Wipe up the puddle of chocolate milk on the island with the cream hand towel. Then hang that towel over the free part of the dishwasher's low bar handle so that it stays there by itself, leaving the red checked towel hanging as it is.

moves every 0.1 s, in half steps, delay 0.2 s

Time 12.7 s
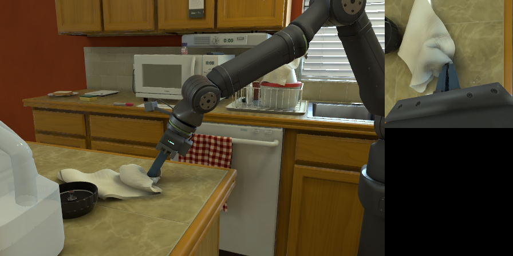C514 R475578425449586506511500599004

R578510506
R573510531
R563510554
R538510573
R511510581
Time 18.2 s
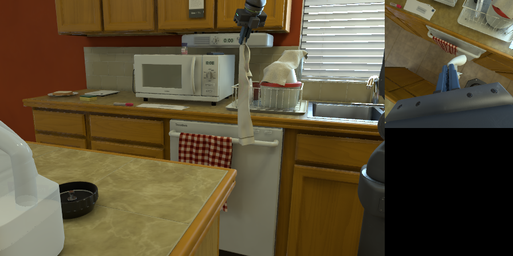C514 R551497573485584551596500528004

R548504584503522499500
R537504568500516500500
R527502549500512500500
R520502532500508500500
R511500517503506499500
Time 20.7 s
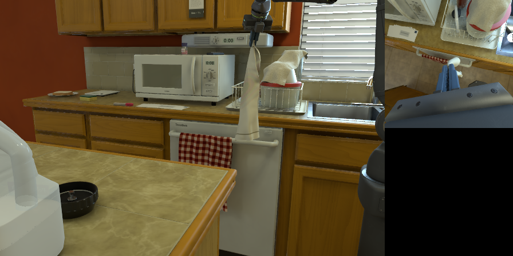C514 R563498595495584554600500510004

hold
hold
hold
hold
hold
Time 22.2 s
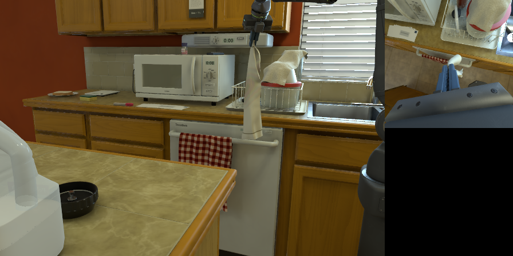C514 R563498595495584554600500510004

hold
hold
hold
hold
hold
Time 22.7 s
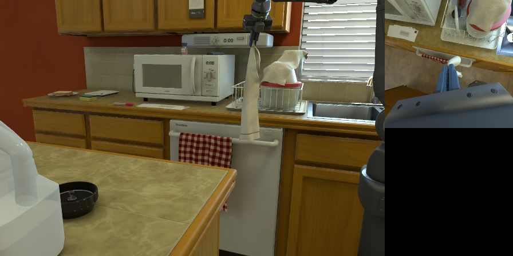C514 R563498595495584554600500510004

hold
hold
hold
hold
hold
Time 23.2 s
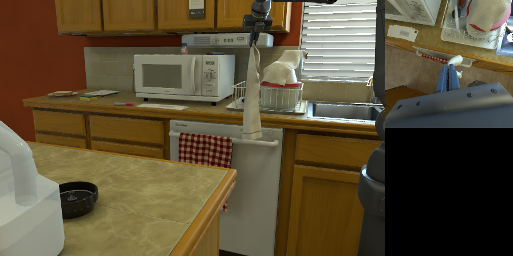C514 R563498595495584554600500510004

hold
hold
hold
hold
hold
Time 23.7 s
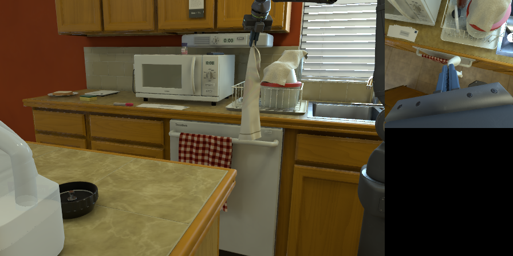C514 R563498595495584554600500510004

hold
hold
hold
hold
hold
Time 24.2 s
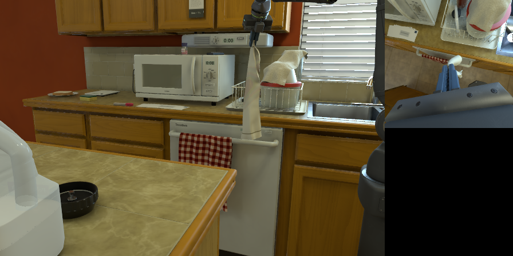C514 R563498595495584554600500510004

hold
hold
hold
hold
hold
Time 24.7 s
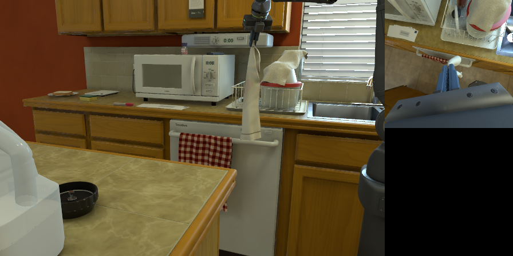C514 R563498595495584554600500510004

hold
hold
hold
hold
hold
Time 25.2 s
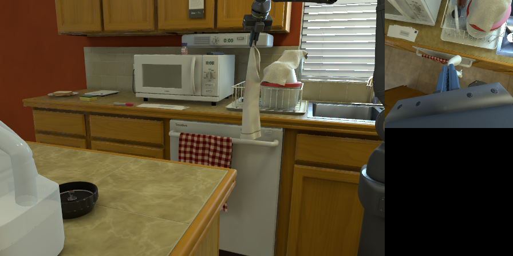C514 R563498595495584554600500510004

hold
hold
hold
hold
hold
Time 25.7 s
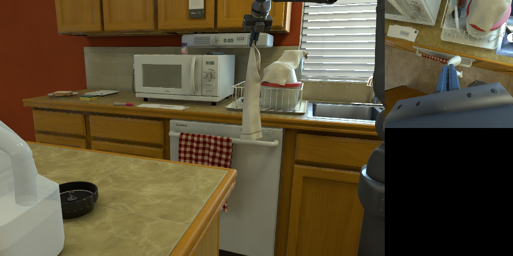C514 R563498595495584554600500510004

hold
hold
hold
hold
hold
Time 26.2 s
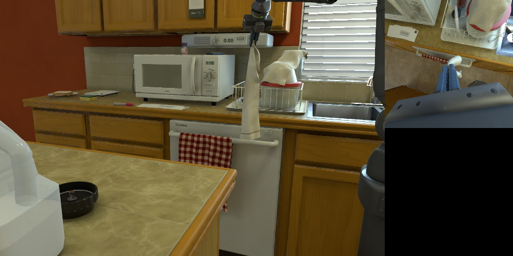C514 R563498595495584554600500510004

hold
hold
hold
hold
hold
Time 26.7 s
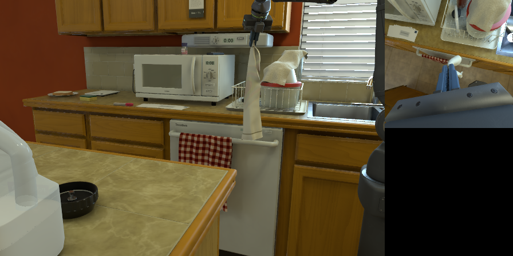C514 R563498595495584554600500510004

hold
hold
hold
hold
hold
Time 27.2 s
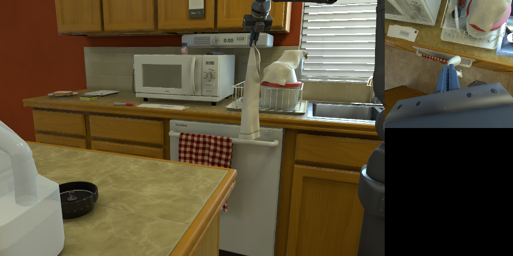C514 R563498595495584554600500510004

hold
hold
hold
hold
hold
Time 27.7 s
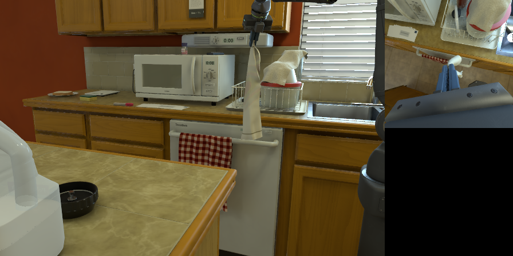C514 R563498595495584554600500510004

hold
hold
hold
hold
hold
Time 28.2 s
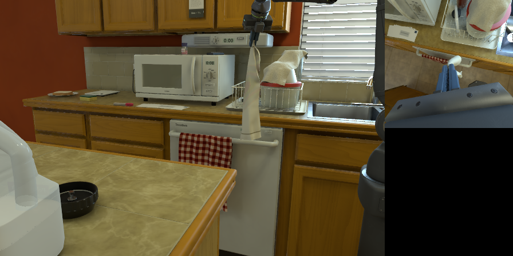C514 R563498595495584554600500510004

hold
hold
hold
hold
hold
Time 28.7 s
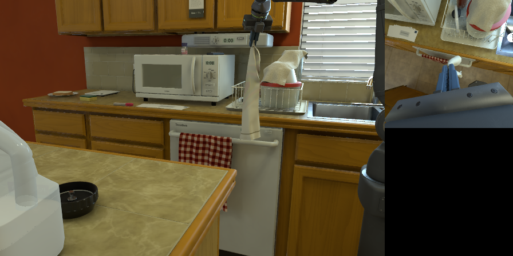C514 R563498595495584554600500510004

hold
hold
hold
R501500503
R506500516500504500500
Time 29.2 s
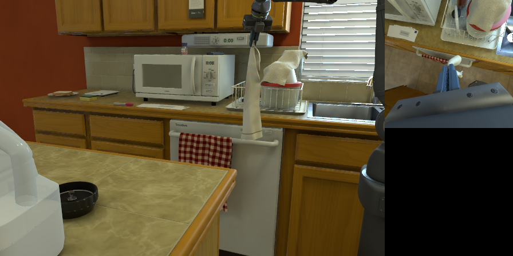C514 R563498595495584554600500510004

R512502532500506500500
R521504552500508500500
R528504566500510500500
R531506573500512500500
R533504574500512500500
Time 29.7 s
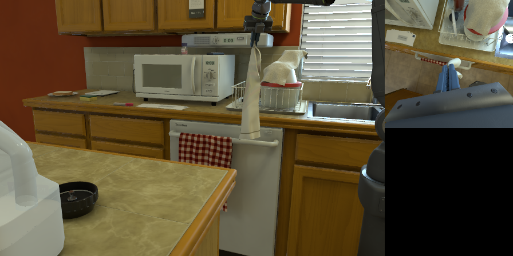C514 R567499605498584554600500505004

R536506576500512500500
R534506575502512501500
R529514569503512499500
R525524560501510498500
R515538536500506500500
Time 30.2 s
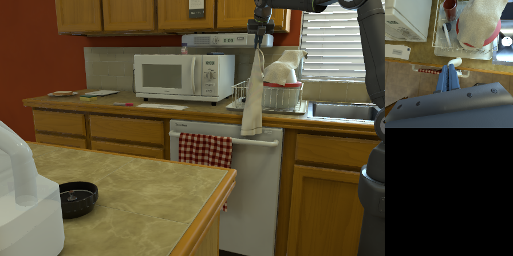C514 R576501625503584554600500494004

R507550514
R500558500
R499558494
R497560491
R494562487
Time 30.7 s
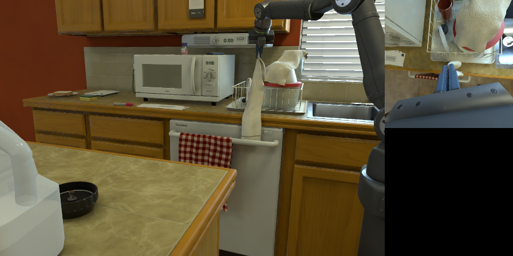C514 R578514629504584554600500492004

R491566477
R488570468503500499500
R485572464
R485576461
R485576461
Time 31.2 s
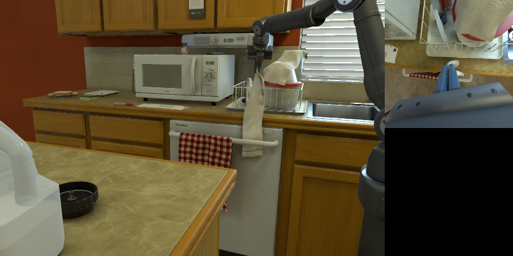C514 R575532623504583555600500492004

R487578462503502499500
R488582468
R488586471
R490584475500502500500
R488586471502504501500
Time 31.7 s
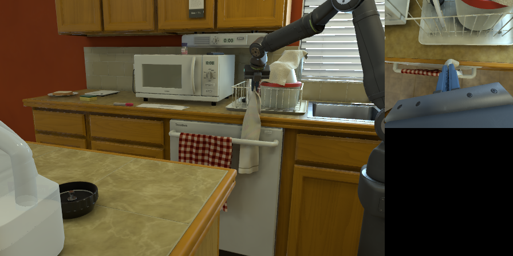C514 R572553614505582556600500492004

R488580468
R485576461
R481564449501498498500
R478552440503494499500
R475544436502494501500
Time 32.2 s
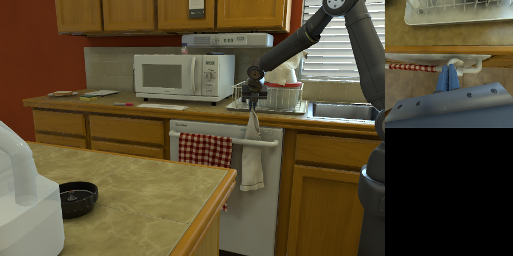C514 R568573604505582557600500491004

R473544436500494500500
R473548439501494498500
R477554444503496499500
R481562449503496499500
R483566457503498499500
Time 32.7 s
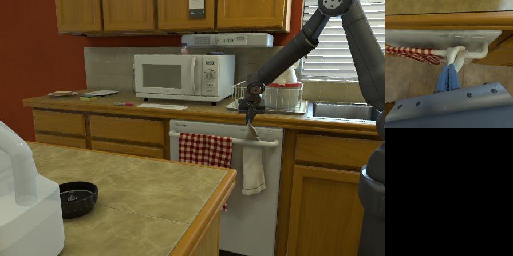C514 R561586588502580559600500496004

R487572465504498501500
R490574475504498501500
R494580484504498501500
R496582492504500501500
R502578504504500501500
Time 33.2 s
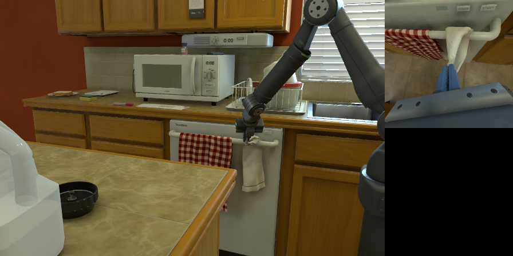C514 R558605580501578563600500499004

R506572513504502501500
R508564520507504500500
R509558523507504500500
R510552528507504500500
R514550533506506499500
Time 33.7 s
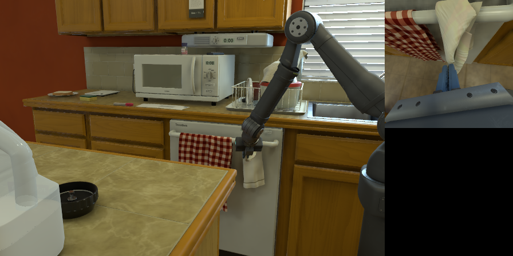C514 R559623583502575567600500497004

R516546537506508499500
R516540537504508501500
R514534533504506501500
R511522524504504501500
R506510513
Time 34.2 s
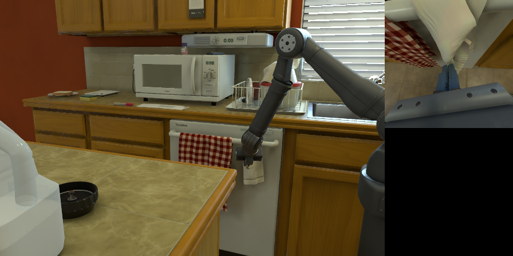C514 R563635592506572570600500491004

hold
hold
hold
hold
hold
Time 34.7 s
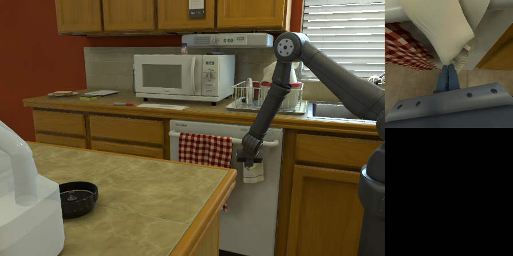C514 R564636594507571570600500491004

R500500500500502500526
R499500497500502500540
R499500497500500500540
R499500497500500500540
R499500497500500500532
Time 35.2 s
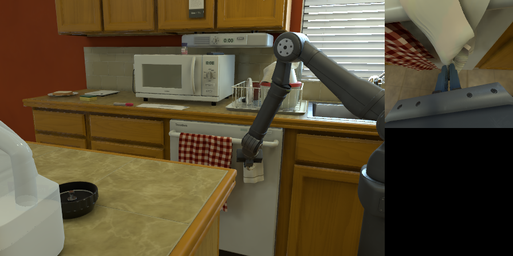C514 R564636594507571570600500490028

R496500492500500500519
R491500477
R487498462500502500506
R481494449
R476488441500500500505
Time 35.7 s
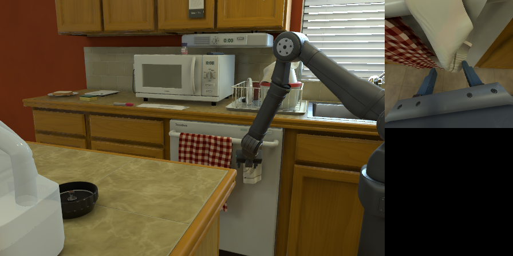C514 R562636589507571570599500490067

R473476432
R471458431500500500504
R473436432
R476422439498500499503
R478416440
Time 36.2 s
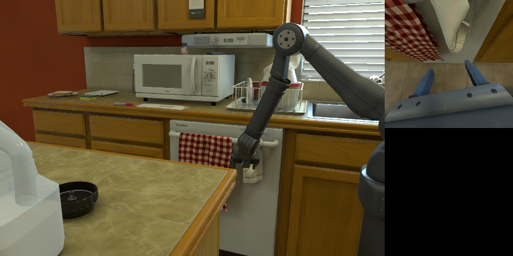C514 R555627572507571571599500490076

R479422445
R483440460
R489460473
R494482487
hold
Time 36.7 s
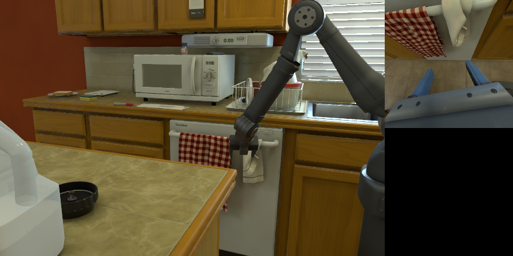C514 R550610559507571570599500490079

hold
hold
hold
hold
hold
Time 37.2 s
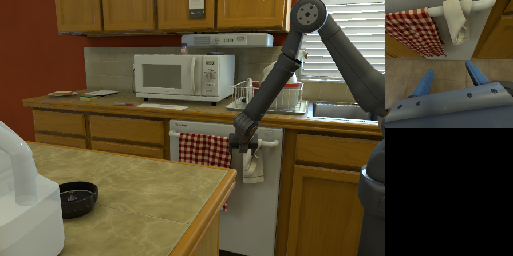C514 R550609559507571570599500490079

hold
hold
hold
hold
hold
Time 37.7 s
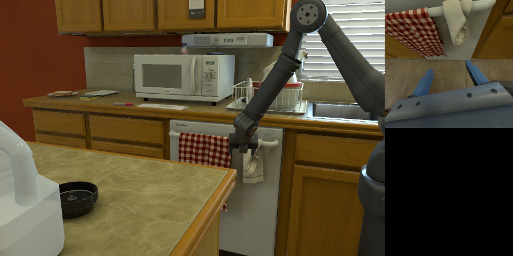C514 R550609559507571570599500490079

hold
hold
hold
hold
hold
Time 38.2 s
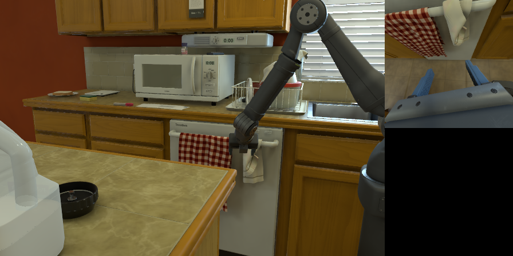C514 R550609559507571570599500490079

hold
hold
hold
hold
hold
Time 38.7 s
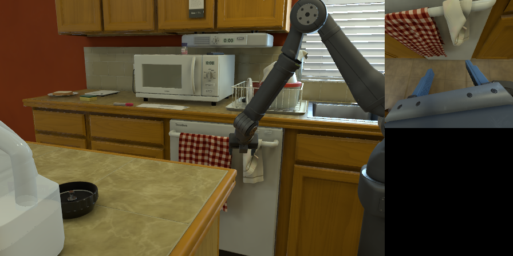C514 R550609559507571570599500490079

hold
hold
hold
hold
hold
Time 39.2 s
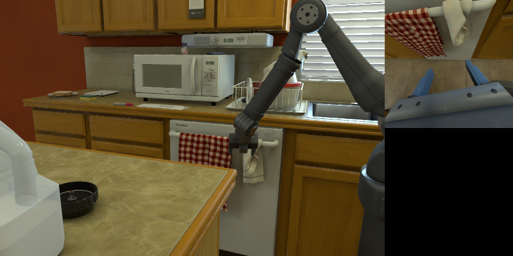C514 R550609559507571570599500490079

done
